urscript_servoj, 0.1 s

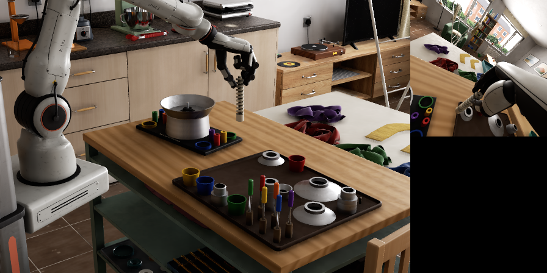R joints 15 13 104 -54 26 53, 711 -220 1144, 18 -13 -98, 79 -57 22, 18, tips 21 46 176, 34 85 178, 8 85 178, -14 61 79, -31 59 72. Torso joints 595. Base. Camera -938 -1165 1703, 78 51 -37, 55 -84 0
servoj([0.2549, 0.2304, 1.8095, -0.9497, 0.4487, 0.9256])
rq_move(222)
set_thumb([0.021, 0.046, 0.176])
set_index([0.034, 0.085, 0.178])
set_middle([0.008, 0.085, 0.178])
set_ring([-0.014, 0.061, 0.079])
set_little([-0.031, 0.059, 0.072])
set_torso([0.595])
set_base([0.000, 0.000, 0.0000])

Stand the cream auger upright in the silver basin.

servoj([0.1471, 0.2288, 1.7908, -1.0131, 0.5470, 0.9978])
rq_move(250)
set_thumb([0.023, 0.062, 0.172])
set_index([0.032, 0.076, 0.176])
set_middle([0.009, 0.078, 0.175])
set_ring([-0.014, 0.062, 0.079])
set_little([-0.030, 0.059, 0.072])
